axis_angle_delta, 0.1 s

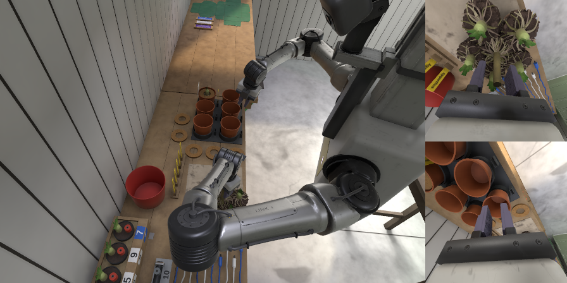R 444 -260 193, 13 -1 -99, -99 10 -13, 20. L 357 181 144, 0 0 -100, -91 41 0, 40. Base. Camera 243 640 956, 23 -61 -76, -91 -41 6

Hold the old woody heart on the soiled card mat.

right position: 0.0 0.0 0.0
left gripper: 0.0
base: 0.0 0.0 0.0
